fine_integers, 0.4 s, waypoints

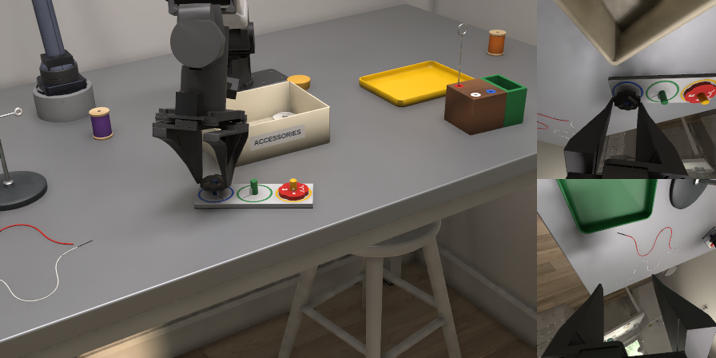R 339 -344 115, 40 40 -83, -19 92 35, 75. L 425 84 35, 24 -24 -94, 75 66 2, 39. Camera 1210 -256 486, -78 42 -47, 49 87 -4
33926,-34360,11500,-1514,26384,5445,7500,42518,8360,3458,11658,25547,-1757,3868

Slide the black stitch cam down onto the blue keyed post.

33925,-34347,11496,-1518,26385,5447,7500,42518,8361,2258,11658,25532,-1771,2945
